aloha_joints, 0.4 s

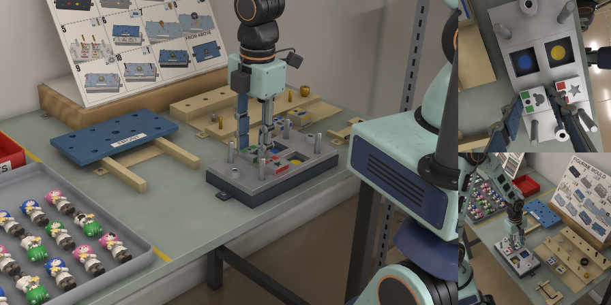R joints -39 31 -10 128 14 21 93, 352 185 860, 1 0 -100, -97 -25 -1, 45. Torso joints 386. Base. Camera -579 741 1436, 77 -42 -48, -47 -88 2
[-0.683, 0.540, -0.176, 2.241, 0.238, 0.372, 1.625, 0.33, 0.386, 0.000, 0.000, 0.000]

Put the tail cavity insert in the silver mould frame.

[-0.691, 0.515, -0.185, 2.246, 0.232, 0.391, 1.630, 0.39, 0.386, 0.000, 0.000, 0.000]
